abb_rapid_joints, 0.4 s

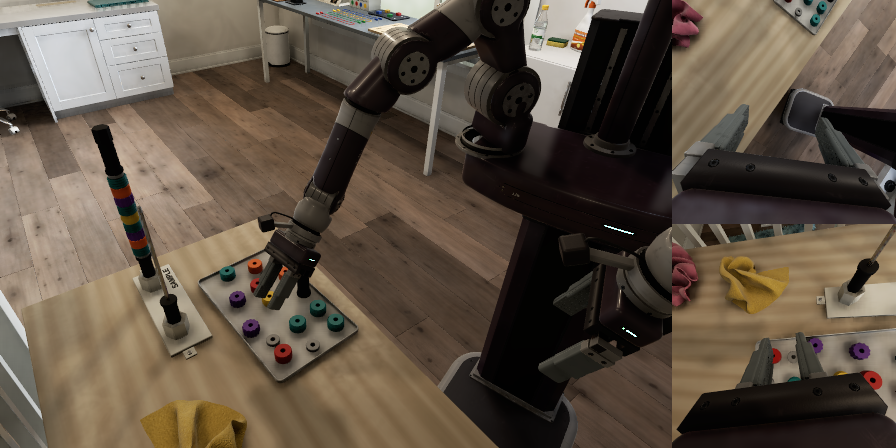R joints 37 21 87 49 128 24 28, 476 -411 141, 66 -9 -74, -15 -99 -1, 34. L joints -6 32 -4 117 37 41 77, 420 60 327, -5 -40 -92, -98 -16 12, 94. Torso joints 813. Base. Camera 873 60 763, -63 -49 -60, -61 79 0
T_ROB_R: MoveAbsJ [37.1,20.7,87.2,49.2,127.5,24.4,28.1], vmax, fine, tool0;
T_ROB_R: g_MoveTo 33.7;
T_ROB_L: MoveAbsJ [-6.1,31.9,-3.9,117.4,37.5,41.3,76.7], vmax, fine, tool0;
T_ROB_L: g_MoveTo 94.0;
Set_torso [813.3];
Set_base [0.0,0.0,0.0];

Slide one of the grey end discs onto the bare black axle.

T_ROB_R: MoveAbsJ [35.7,38.6,83.5,41.2,144.6,27.8,14.7], vmax, fine, tool0;
T_ROB_L: MoveAbsJ [-6.0,32.2,-4.8,118.0,37.5,41.2,76.6], vmax, fine, tool0;
Set_base [-0.2,-0.1,0.0];
